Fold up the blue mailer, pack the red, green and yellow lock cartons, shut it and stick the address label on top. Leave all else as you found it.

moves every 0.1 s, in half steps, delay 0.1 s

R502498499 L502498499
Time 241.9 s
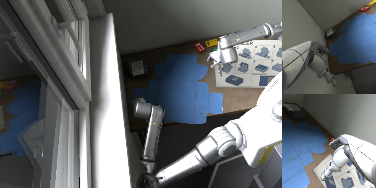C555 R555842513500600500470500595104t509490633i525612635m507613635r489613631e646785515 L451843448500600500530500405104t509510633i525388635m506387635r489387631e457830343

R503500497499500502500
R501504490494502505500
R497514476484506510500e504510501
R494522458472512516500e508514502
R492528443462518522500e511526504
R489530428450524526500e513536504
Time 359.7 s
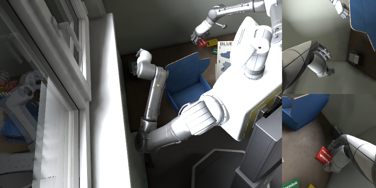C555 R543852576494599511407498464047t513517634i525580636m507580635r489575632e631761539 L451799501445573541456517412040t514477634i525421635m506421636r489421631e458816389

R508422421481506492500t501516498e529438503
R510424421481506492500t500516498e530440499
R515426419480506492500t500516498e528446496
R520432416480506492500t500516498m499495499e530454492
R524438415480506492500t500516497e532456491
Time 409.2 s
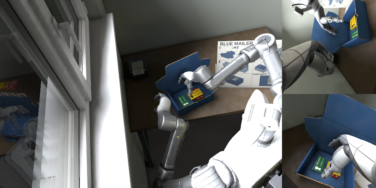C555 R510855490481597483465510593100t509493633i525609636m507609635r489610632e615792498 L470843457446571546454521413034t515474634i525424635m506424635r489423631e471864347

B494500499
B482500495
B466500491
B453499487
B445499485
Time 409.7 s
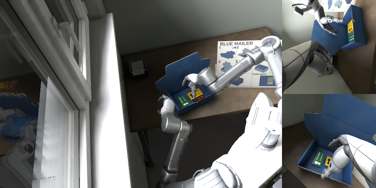C555 R518856484481597483466510594100t509493633i525609636m507609635r489610632e621792492 L477843452447571546453521414034t515474634i525424635m506424635r489423631e475864343

B443500485
B447500486
B456500488
B470500492
B486500496
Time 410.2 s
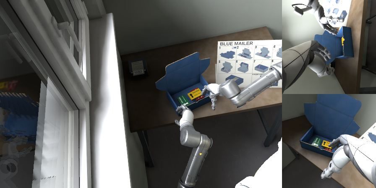C555 R541855464479597484471509595100t509493633i525609636m507609635r489610632e645792467 L499842434449570549449521417034t515474634i525424635m506424635r489423631e491864326

hold
hold
hold
hold
hold
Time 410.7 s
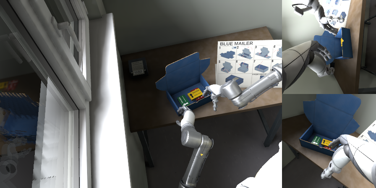C555 R542856464480597484471510595100t509493633i525609636m507609635r489610632e647792464 L500843434449571549448521417034t515474634i525424635m506424635r489423631e493864324

hold
hold
hold
hold
hold
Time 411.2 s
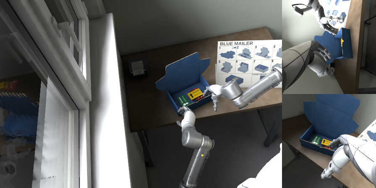C555 R542856463480597484471510595100t509493633i525609636m507609635r489610632e647792464 L500843434449571549448521417034t515474634i525424635m506424635r489423631e493864324

R511478533494494506500t501504500i500498500m500497500r500498500 L503474532497490491500
R521458567486490512500t501507501i500494500m500494500r500494500 L502450570491478483500
R534442581485490516500t502510500i500492499m500491500r500491500 L503436591490474478500
R540434573488492517500t502510500i500491499m500490500r500490500 L504436589494474479500
R540430567493494517500t502510500i500491500m500489500r500489500 L503434585496476478500e511434614
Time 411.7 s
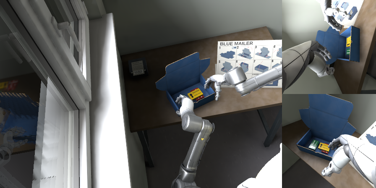C555 R548845478472592473464516592080t511504634i525599635m507600635r489600632e661784462 L500832450453580536466522408034t514474634i525424635m506424635r489423631e497855349

R539430564497496518500t502510500i500490500m500489500r500489500e552456487 L502432582498476479500e492418600
R532440573499498516500t502510500i500489500m500489500r500489500 L499432584500476479500e481408588
R526452579501500517500t502510500i500489500m500489500r500489500 L501436586502476480500e482404578
R517464587502500515500t502510500i500489500m500489500r500489500 L502442589502476480500e490406572
R511474593504502514500t501509500i500489500m500489500r500489500 L502444589505474478500e496404568
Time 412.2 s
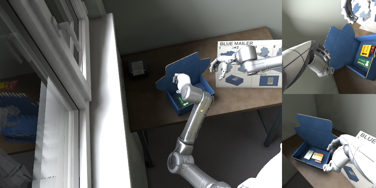C555 R555831498459586471459511591047t513519634i525583635m507582635r489583632e671776459 L501816473462589525491524403034t514474634i525424635m506424635r489423631e494832373

R502484595506502514500t501509500i500495500m500495500r500495500 L504448589507474477500e500406561
R496492595507504512500t500502500i500495500m500495500r500495500 L506454590510476476500e502402555
R492500594507504511500t500502500 L510462589510476476500e506402548
R487506588507504511500i500498500m500499500 L511470587512476474500e521412546
R489508570t500507499i500497499m500498499 L511482585514476475500e545438543
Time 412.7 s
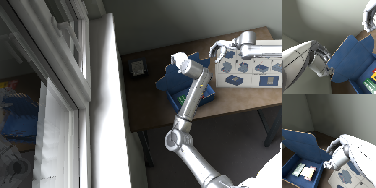C555 R554830524449582475460503592032t514526634i525574635m507574636r489574632e664779462 L504806497477594523520528406034t514474634i525424635m506424635r489423631e496807387

R492506546503502503500t500502500i500499500m499500500 L515492580514478475500
R496502520504502501500t500502500i500498500m500499500 L515500559512482481500
Rt500498500i500501500 L512502535510488486500
Rt500499500 L504502514506494494500
Ri500501500
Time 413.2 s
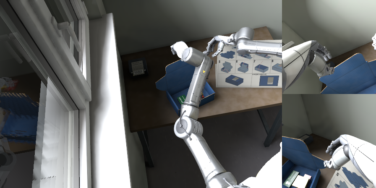C555 R553830531447582477461500592029t515528634i525573635m507573635r489574632e660780463 L508806512488595528537530412034t514474634i525424635m506424635r489423631e508800394

Rm500501500
hold
hold
hold
R500496494
R498496493
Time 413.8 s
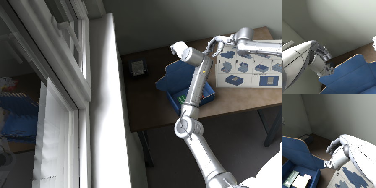C555 R553831531447582477461500592030t515528634i525574635m507574635r489574632e660780463 L508806512488595528537531412034t514474634i525424635m506424635r489423631e508800394

hold
hold
hold
L500518494
L499538491
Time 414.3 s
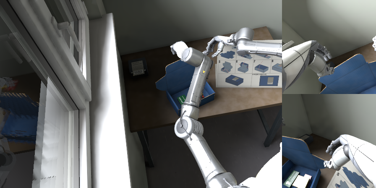C555 R553830531447582477461500592030t515528634i525574635m507574635r489574632e660780463 L508807512488595528537531412034t514474634i525424635m506424635r489423631e507801394

L498542493
L499534496
L500532494
L500528494
L499518496
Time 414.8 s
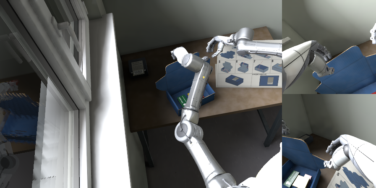C555 R553830531447582477461500592030t515528634i525574635m507574635r489574632e660780463 L507818511488595528537531412034t514474634i525424635m506424635r489423631e507808392

hold
hold
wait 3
L497496495
hold
hold
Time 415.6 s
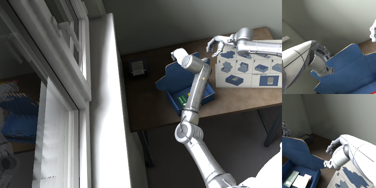C555 R553830531447582477461500592030t515528634i525574635m507574635r489574632e660780463 L507819511488595528537531412034t514474634i525424635m506424635r489423631e507808392

hold
Lt500497500i500502500m500504500r500504500
Lt501496500i500504500m500505500r500505500
Lt501496500m500505500r500505500
Lt501496500i500504500m500505500r500505500
Li500504500m500505500r500505500
Lt500497500i500504500m500505500r500505500
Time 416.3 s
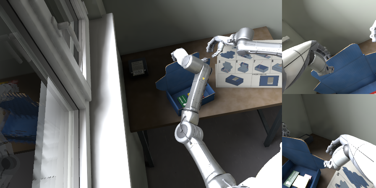C555 R553830531447582477461500592030t515528634i525574635m507574635r489574632e660780463 L507819511488595528537531412024t515470634i525429635m506430635r489429631e507808392

Lt500497500i500504500m500505500r500505500
Lt501497500i500504500m500505500r500505500
Lt501497500i500504500m500505500r500505500
Lt501496500i500504500m500505500r500505500
Li500504500m500505499r500505500
